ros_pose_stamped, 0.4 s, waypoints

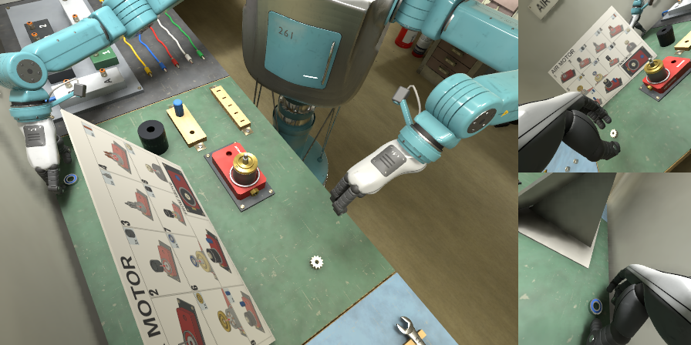R 709 -321 22, 1 0 -100, 83 56 0, 36, tips 15 12 111, 15 82 112, 6 43 74. L 556 247 143, 1 0 -100, -83 55 0, 34, tips 15 -22 125, 24 -71 126, 6 -72 125. Base. Camera 879 171 621, -52 -17 -84, -42 91 8
right_pose: {position: {x: 0.7093, y: -0.3207, z: 0.0217}, orientation: {x: 0.467, y: 0.884, z: 0.000, w: 0.003}}
right_gripper: {position: 0.0355}
right_thumb: {thumb_x: 0.0151, thumb_y: 0.0119, thumb_z: 0.1108}
right_index: {index_x: 0.0149, index_y: 0.0816, index_z: 0.1119}
right_middle: {middle_x: 0.0062, middle_y: 0.0431, middle_z: 0.0737}
left_pose: {position: {x: 0.5560, y: 0.2468, z: 0.1431}, orientation: {x: -0.473, y: 0.881, z: -0.002, w: 0.002}}
left_gripper: {position: 0.0343}
left_thumb: {thumb_x: 0.0150, thumb_y: -0.0222, thumb_z: 0.1245}
left_index: {index_x: 0.0239, index_y: -0.0714, index_z: 0.1255}
left_middle: {middle_x: 0.0062, middle_y: -0.0717, middle_z: 0.1252}
base: {forward: 0.0000, left: 0.0000, turn_left: 0.000}

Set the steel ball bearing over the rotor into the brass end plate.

right_pose: {position: {x: 0.7098, y: -0.3190, z: 0.0135}, orientation: {x: 0.463, y: 0.886, z: -0.001, w: -0.001}}
right_gripper: {position: 0.0252}
right_thumb: {thumb_x: 0.0168, thumb_y: 0.0198, thumb_z: 0.1069}
right_index: {index_x: 0.0168, index_y: 0.0746, index_z: 0.1077}
right_middle: {middle_x: 0.0062, middle_y: 0.0435, middle_z: 0.0735}
left_gripper: {position: 0.0344}
left_thumb: {thumb_x: 0.0149, thumb_y: -0.0231, thumb_z: 0.1245}
left_index: {index_x: 0.0239, index_y: -0.0713, index_z: 0.1255}
left_middle: {middle_x: 0.0063, middle_y: -0.0716, middle_z: 0.1252}
base: {forward: 0.0001, left: 0.0001, turn_left: 0.000}
